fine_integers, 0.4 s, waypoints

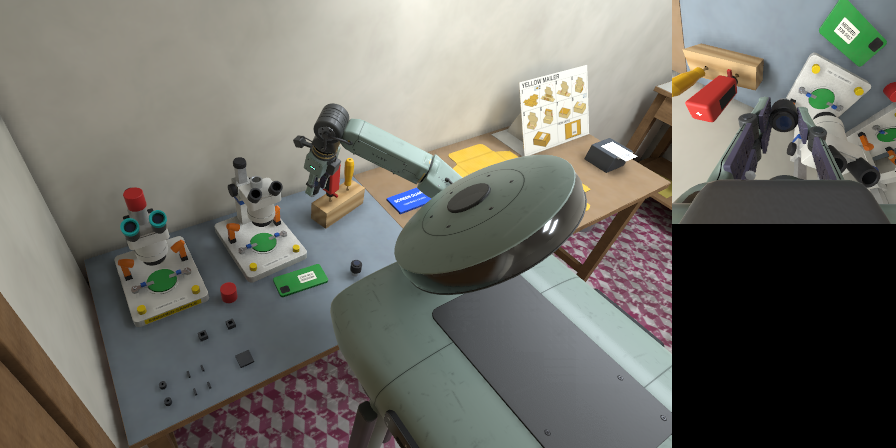R 725 -82 257, 30 -1 -95, -44 88 -15, 32. Base. Camera -111 397 1036, 60 -40 -69, -51 -86 6
72469,-8237,25736,-6835,27661,-1169,3186,0,0,0

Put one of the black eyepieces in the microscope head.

71406,-1675,31710,-7280,25873,-1515,0,0,0,0
